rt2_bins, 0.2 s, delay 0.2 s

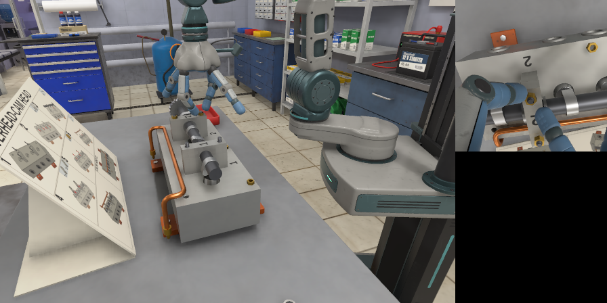R 514 56 180, 0 0 -100, 54 84 0, 20, tips 0 -19 157, 124 0 138, 0 20 157, -123 0 138. Base. Camera 386 738 413, 8 -88 -47, -100 -8 -3

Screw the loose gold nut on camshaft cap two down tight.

0 128 128 127 128 127 210 223 128 128 128 128 128 128 128 128 128 128 128 128 128 128 128
